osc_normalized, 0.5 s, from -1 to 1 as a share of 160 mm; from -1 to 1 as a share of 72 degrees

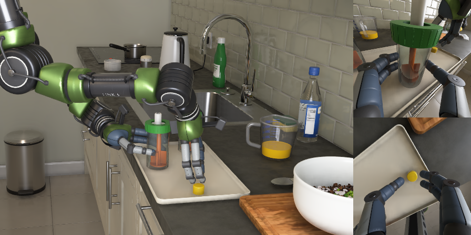R 552 -377 55, 19 -9 -98, -45 -90 0, 32, tips 0 -25 145, 12 24 147, -12 24 146. L 487 -197 55, 79 -59 -17, -60 -80 0, 51, tips 0 34 145, 12 -34 146, -12 -34 146. Camera 225 -1434 501, 24 93 -27, 97 -24 4

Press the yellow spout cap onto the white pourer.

[0.008, 0.005, -0.181, -0.004, 0.005, 0.000, 0.58, 0.000, 0.027, 0.000, 0.000, -0.032, 0.004, 0.000, -0.026, 0.000, 0.000, 0.000, 0.000, 0.000, 0.000, 0.000, 0.43, 0.000, 0.000, 0.000, 0.000, 0.000, 0.000, 0.000, 0.000, 0.000]
